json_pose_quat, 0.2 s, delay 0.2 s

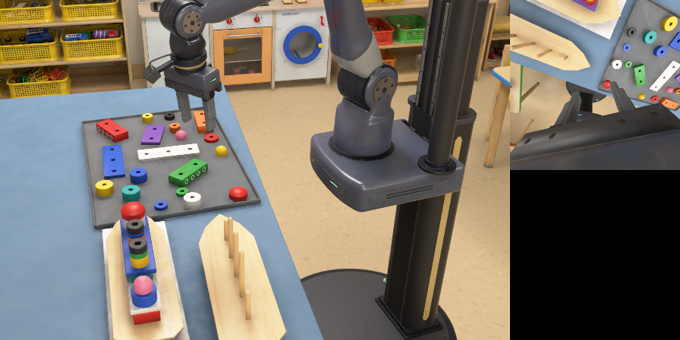R 502 91 288, -11 -7 -99, 54 -84 0, 56. Base. Camera 795 1232 865, -29 -81 -51, -94 34 0
{"arm": {"position": [0.502, 0.091, 0.288], "rotation": [0.017, 0.958, 0.279, -0.061], "gripper": 0.056}, "base": [0.000, 0.000, 0.000]}

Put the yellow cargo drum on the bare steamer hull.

{"arm": {"position": [0.555, 0.023, 0.240], "rotation": [0.064, 0.855, 0.506, -0.099]}}
